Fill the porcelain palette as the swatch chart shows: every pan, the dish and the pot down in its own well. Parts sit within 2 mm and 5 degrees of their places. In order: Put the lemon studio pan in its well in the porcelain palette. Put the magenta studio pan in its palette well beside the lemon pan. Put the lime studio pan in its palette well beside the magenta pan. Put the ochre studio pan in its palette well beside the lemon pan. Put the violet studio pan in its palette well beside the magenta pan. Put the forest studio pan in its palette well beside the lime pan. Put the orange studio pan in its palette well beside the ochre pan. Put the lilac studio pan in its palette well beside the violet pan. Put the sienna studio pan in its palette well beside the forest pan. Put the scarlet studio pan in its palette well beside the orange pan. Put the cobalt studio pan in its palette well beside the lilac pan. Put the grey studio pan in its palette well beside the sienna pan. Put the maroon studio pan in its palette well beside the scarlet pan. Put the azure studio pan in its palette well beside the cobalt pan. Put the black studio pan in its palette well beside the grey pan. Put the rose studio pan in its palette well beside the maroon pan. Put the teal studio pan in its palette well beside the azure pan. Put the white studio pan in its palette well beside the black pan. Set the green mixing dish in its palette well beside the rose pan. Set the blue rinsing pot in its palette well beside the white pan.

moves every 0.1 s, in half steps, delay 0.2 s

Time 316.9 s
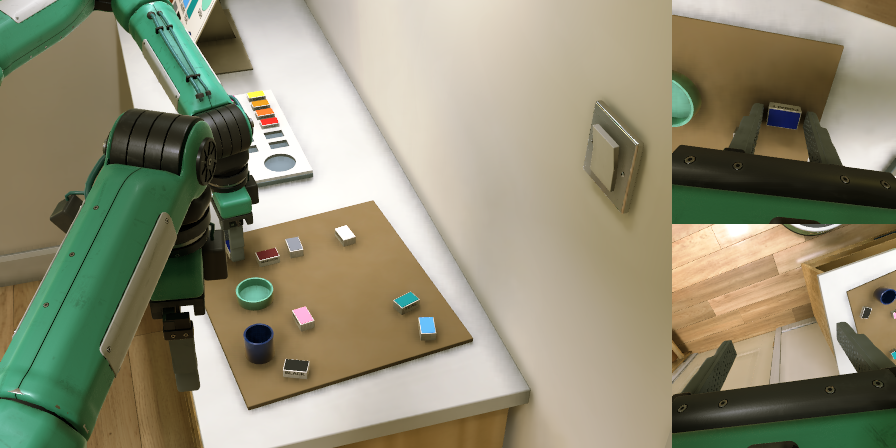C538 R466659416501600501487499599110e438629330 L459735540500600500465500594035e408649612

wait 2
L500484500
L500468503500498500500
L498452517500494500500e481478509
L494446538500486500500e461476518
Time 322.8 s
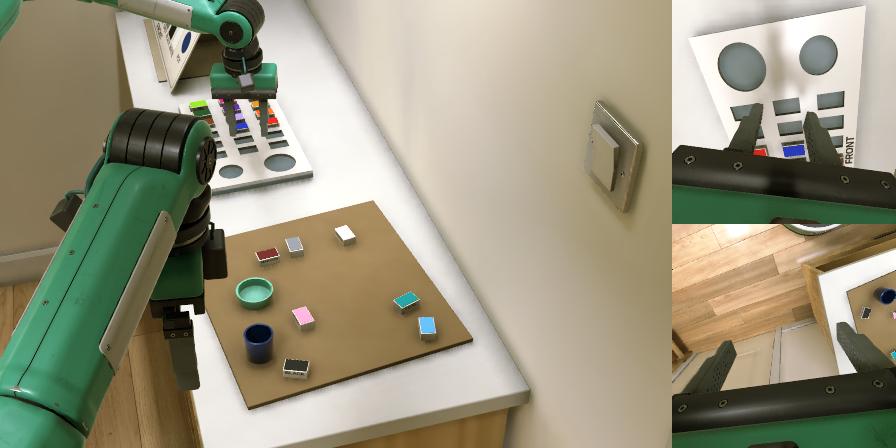C538 R466659416501600501487500599110e438629330 L464724601501600500401501516045e376649624

L540498374500570500500e596482469
L540496374500570500500e596480464
L540498374500570500500
L539500378500568500500
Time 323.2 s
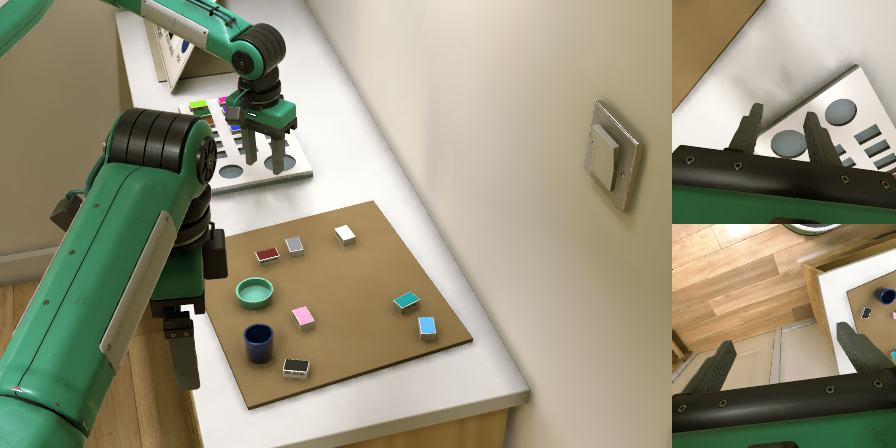C538 R466659416501600500487500599110e438629330 L472724578500600500419500558045e391647620

L535502391499562499500
L530506405499552499500e577500452
L523512426499536499500e565502456
L518518443500520500500e548502466
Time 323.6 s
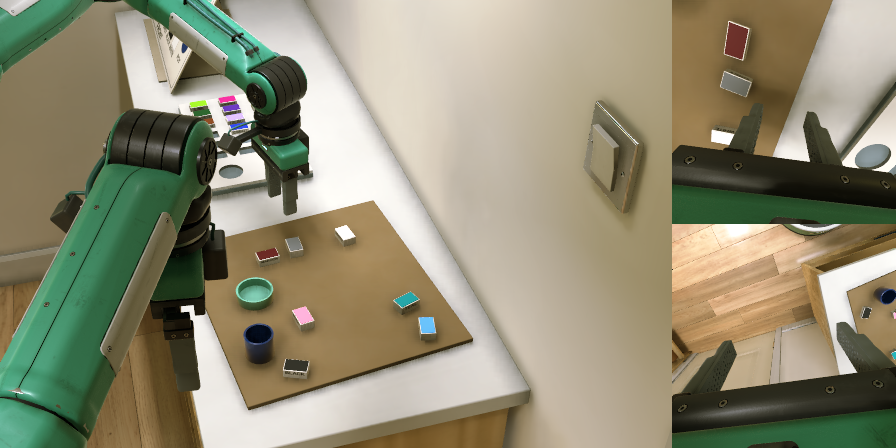C538 R466659416501600501487499599110e438629330 L480724553500600500456500590045e410645611

L509522467
L504520487500502500500
L499510499
hold
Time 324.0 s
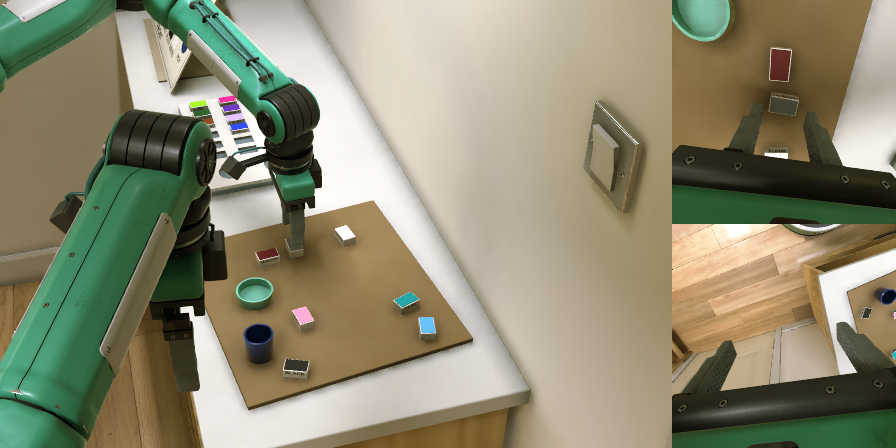C538 R466659415501600501487499599110e438629330 L484729540500600500473500596045e421646604

hold
hold
hold
hold
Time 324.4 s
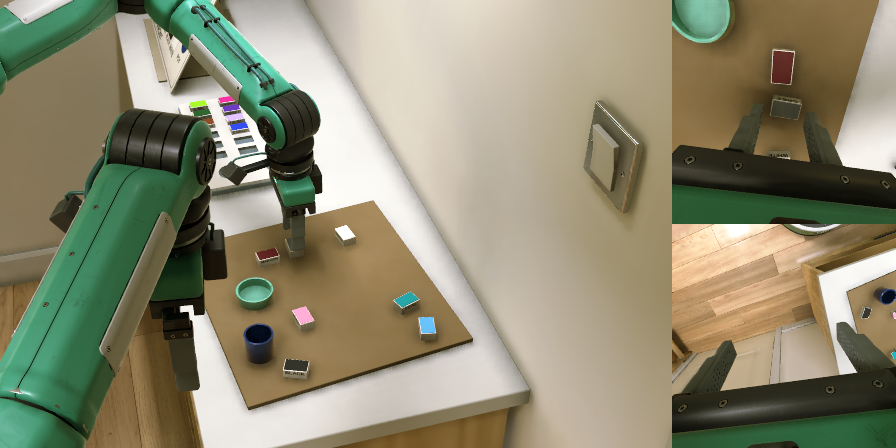C538 R466659415501600501487499599110e438629330 L484730540500600500473500596045e421646604

L499500501
hold
hold
L499498501
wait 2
L497506500
L496514502499502499500
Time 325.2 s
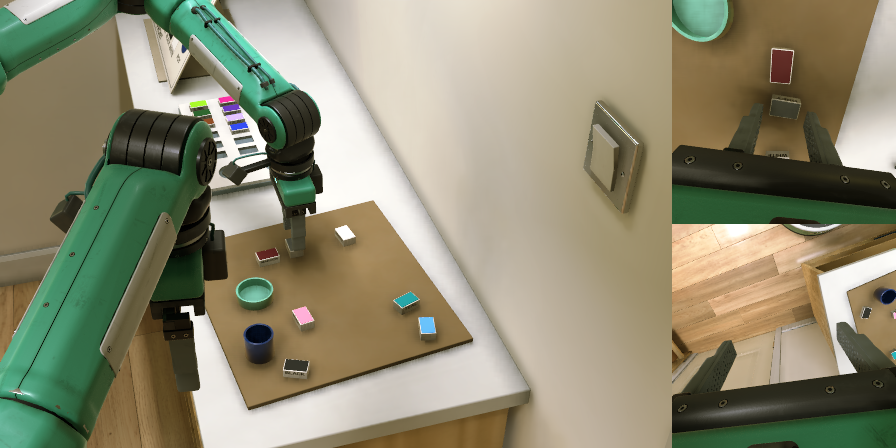C538 R466659415501600501487499599110e438629330 L484730540500600500473500596045e421646604

L496518502
L497516500
L499512499
L499510499
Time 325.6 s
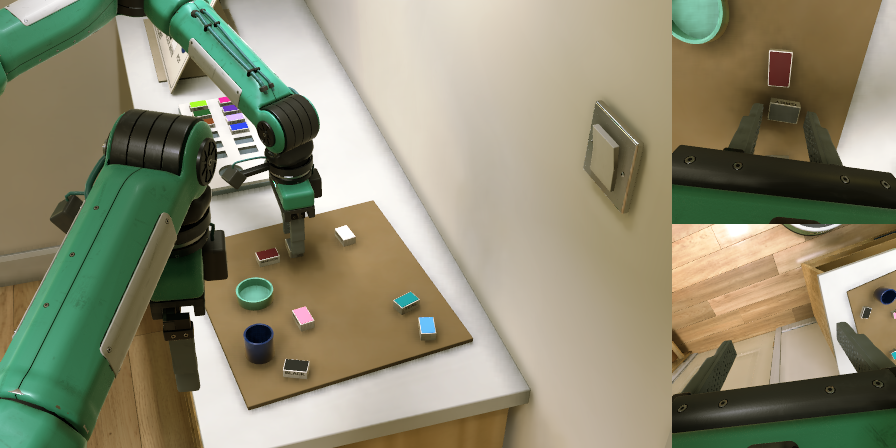C538 R466659415501600501487499599110e438629330 L484733541501600499474501597045e421648604

hold
hold
L499498501500500500480
hold
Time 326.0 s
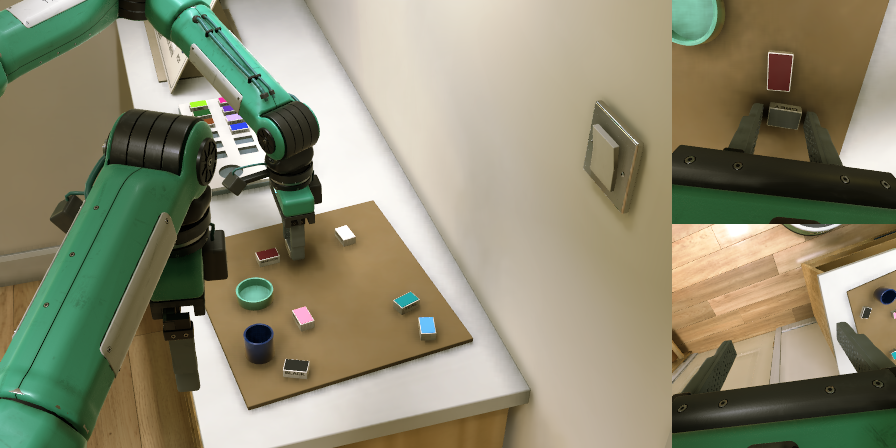C538 R466659415501600501487499599110e438629330 L484735540501600499474501597045e421649604

hold
hold
hold
hold
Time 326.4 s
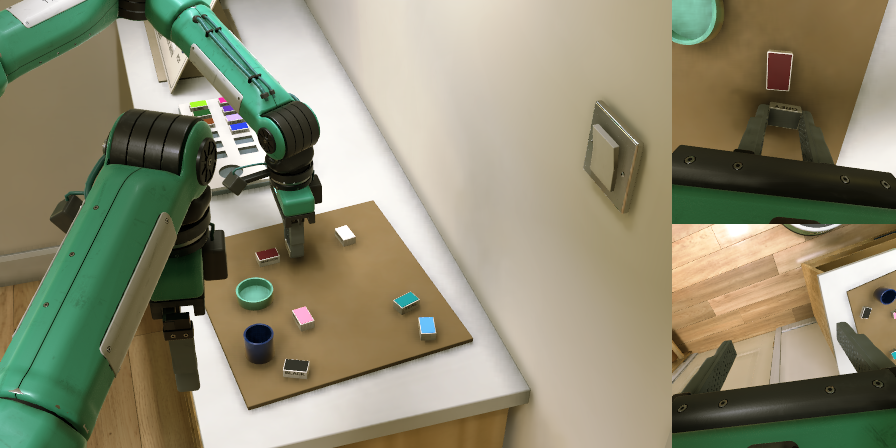C538 R466659415501600501487499599110e438629330 L484735541500600499474501597033e421649604

L497482500
L496466502
L489450517501506499500
L477446539501516499500
L462452571500536500500e431480545
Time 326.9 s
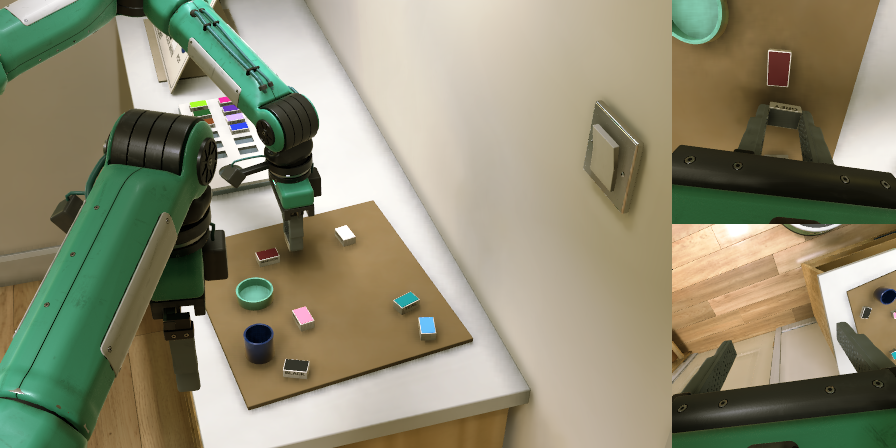C538 R466659415501600501487499599110e438629330 L483731541501600499474501597033e420647604

L446468600501556501500e407490556
L438484617501566501500e395506558
L435494620501568501500e387516554
L434498621501570501500e388518544
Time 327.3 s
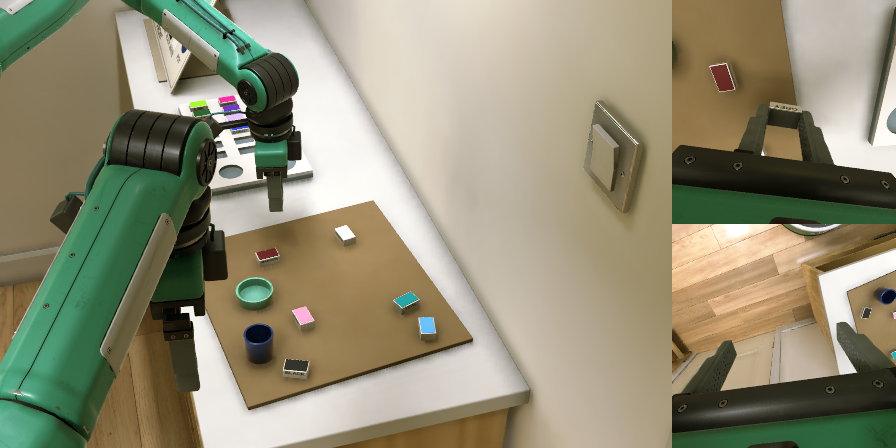C538 R466659415501600501487499599110e438629330 L475722558501600500504500600033e406644613

L434500621501570501500e388520535
L435498620501570501500e389524528
L437498618503570500500e396522518
L435500620503572500500
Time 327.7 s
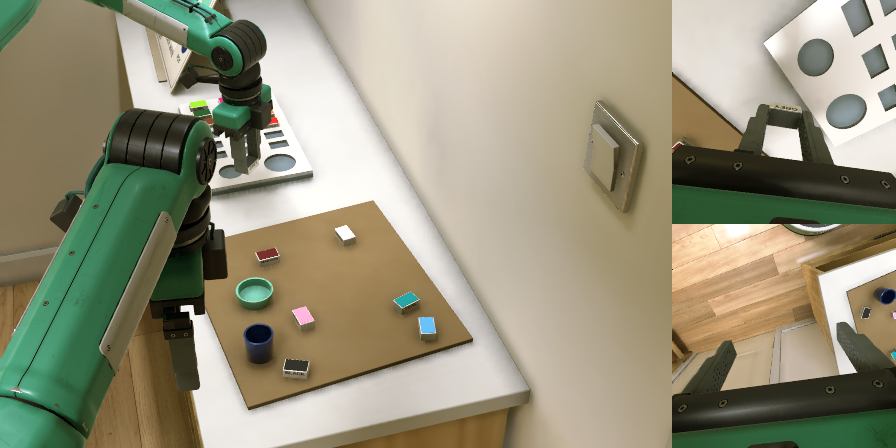C538 R466659416501600501487499599110e438629330 L462722583501600499552500586033e381648623

L438500614501568501500
L443504605501562501500
L451510591503552500500
L462518571503536500500
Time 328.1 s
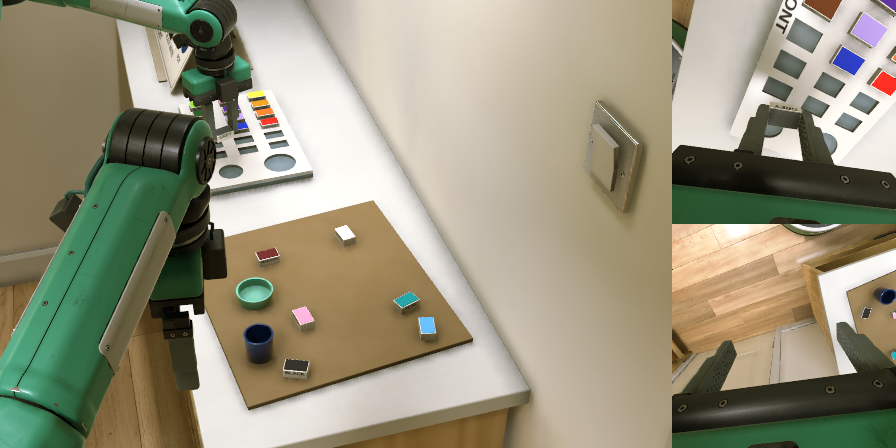C538 R465659416501600501487499599110e438629330 L448723611501600499589500546033e356655626

L472524551501520501500
L483526528
L495522509
L499512499501500499500
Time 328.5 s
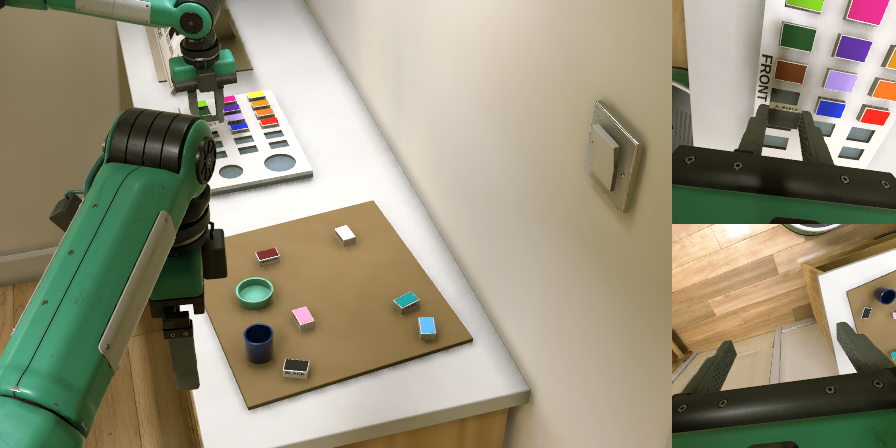C538 R466659416501600501487500599110e438629330 L442727622500600500596500529033e349657626

hold
hold
hold
hold
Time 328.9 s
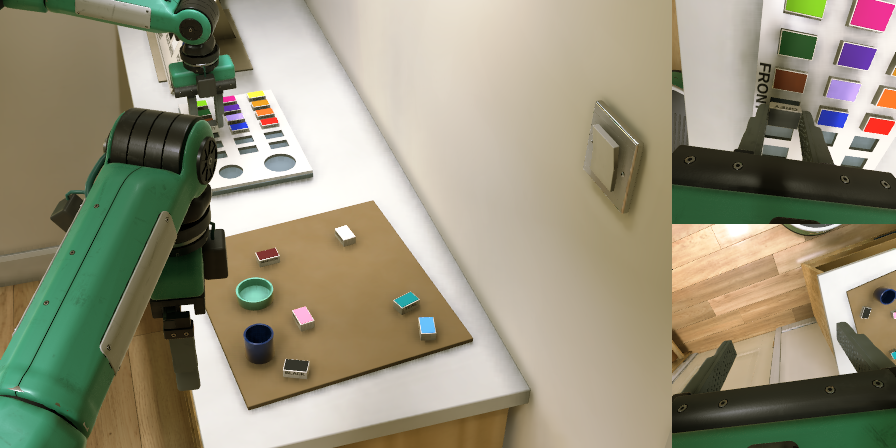C538 R466659416501600501487500599110e438629330 L442730622501600500596499529033e349657626

hold
hold
L500496497
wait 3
L499504499
L497510500
L497510500
L499508499
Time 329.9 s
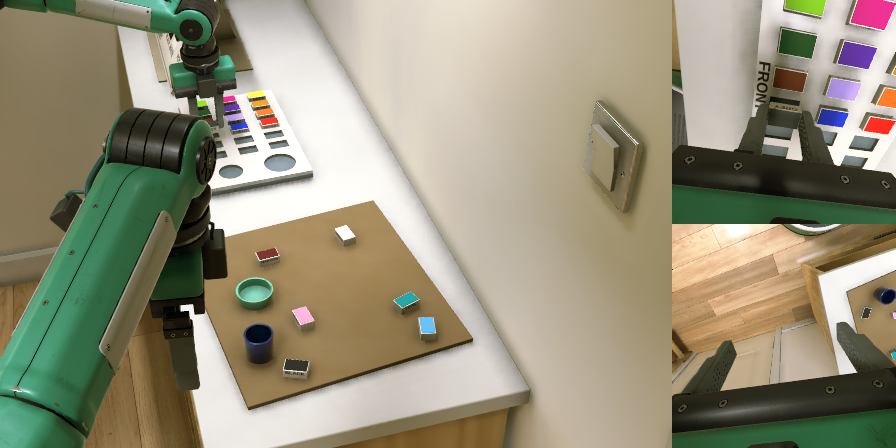C538 R466659416501600501487500599110e438629330 L442730622501600500596499529033e349657626

L499508499
L499506499
L499506499
L499506499
